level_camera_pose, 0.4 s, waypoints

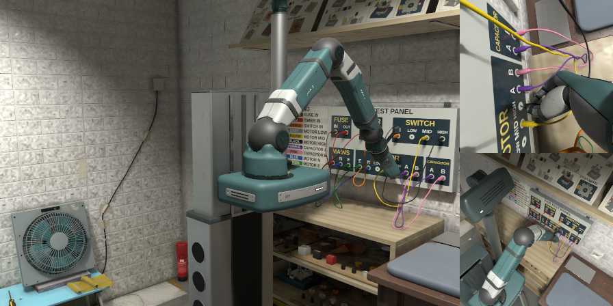R 621 292 1559, 40 36 84, 28 83 -49, 0, tips 16 36 124, 16 58 125, 7 45 64. Base. Camera 457, 0 14 99, 100 1 0
R655573640540536584528583451000t500500500i500500500m500500500 B500500500

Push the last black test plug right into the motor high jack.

R656573640t500506498i501494498
